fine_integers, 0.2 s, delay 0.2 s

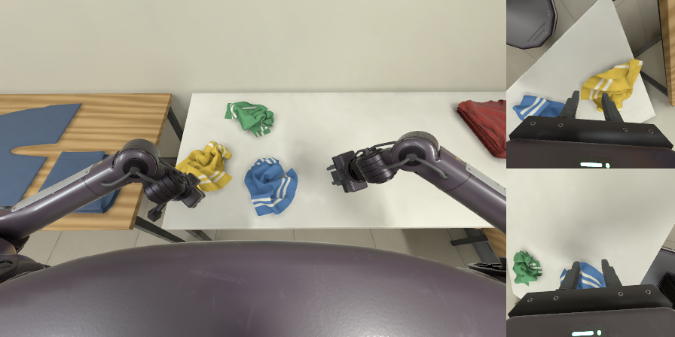R 421 -274 954, 37 5 -93, -88 -31 -37, 41. L 368 190 950, 35 -2 -94, 64 74 23, 42. Base. Head 0 60. Camera 121 0 1524, 50 0 -87, 0 -100 0
42088,-27369,95443,-23143,16642,-4001,4078,36830,19005,94975,10213,26022,1614,4200,0,0,0,10,10473

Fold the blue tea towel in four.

43712,-26456,95345,-26060,13608,-3897,4077,36513,15287,94712,11533,26100,1488,3900,-21,-17,0,8,10473
